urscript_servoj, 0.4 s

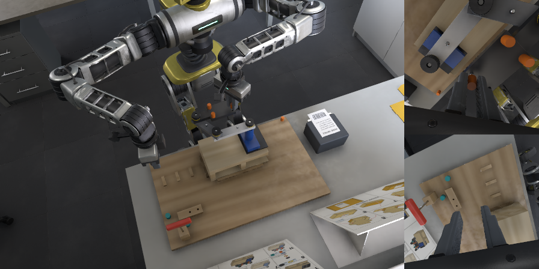R joints 121 66 -111 97 -77 96 139, 430 -366 301, 0 0 -100, -94 34 0, 28. L joints 102 6 -90 96 102 -90 19, 359 -56 275, 0 -1 -100, -95 -33 0, 13. Torso joints 439. Base. Camera 914 -377 1109, -51 18 -84, 48 87 -10
servoj([2.1087, 1.1580, -1.9410, 1.6936, -1.3514, 1.6744, 2.4230]) # right
rq_move(191) # right
servoj([1.7872, 0.1045, -1.5622, 1.6791, 1.7883, -1.5726, 0.3367]) # left
rq_move(225) # left
set_torso([0.439])
set_base([0.000, 0.000, 0.0000])

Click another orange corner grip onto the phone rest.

servoj([2.1082, 1.1569, -1.9412, 1.6922, -1.3512, 1.6740, 2.4225]) # right
servoj([1.7511, 0.1062, -1.5882, 1.6905, 1.7529, -1.5433, 0.3414]) # left
rq_move(255) # left
set_base([0.000, 0.000, -0.0005])
